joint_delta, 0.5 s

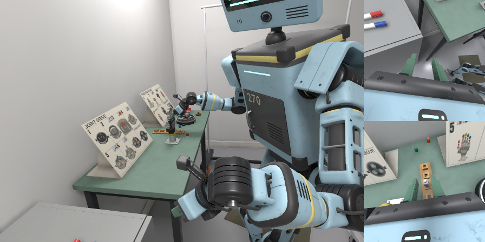R joints -10 35 37 112 -147 57 15, 374 -623 910, 69 -33 -64, -45 -89 -2, 32. L joints 39 32 1 97 72 -93 132, 517 300 973, 32 -63 -71, -89 -45 0, 41. Torso joints 487. Base. Camera 604 722 1354, -22 -92 -33, -97 25 -7

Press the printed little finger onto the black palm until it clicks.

R530488467459466475503500 L499500500500500500500500 B500500500
